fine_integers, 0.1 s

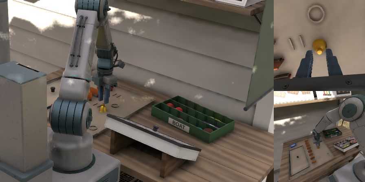R 504 226 58, 0 0 -100, -15 -99 0, 24. Base. Camera -867 -868 895, 76 51 -41, 58 -81 7
50381,22575,5776,-31318,2295,31,2448,0,0,0

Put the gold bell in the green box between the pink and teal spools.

50312,22562,4253,-31308,2294,14,2448,1,2,4
